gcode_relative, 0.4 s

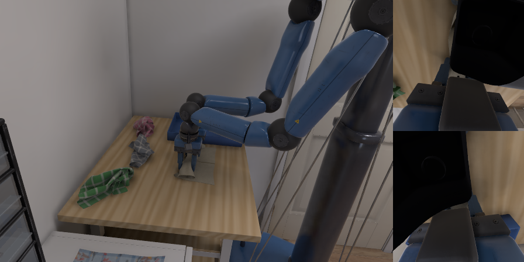R 455 -120 16, -1 1 -100, 98 -18 -1, 40. L 477 -5 21, 0 0 -100, -98 17 0, 40. Base. Camera 480 828 583, -3 -90 -44, -100 0 6

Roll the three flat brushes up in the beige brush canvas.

T2 G91 G1 X-1.7 Y-0.3 Z10.8
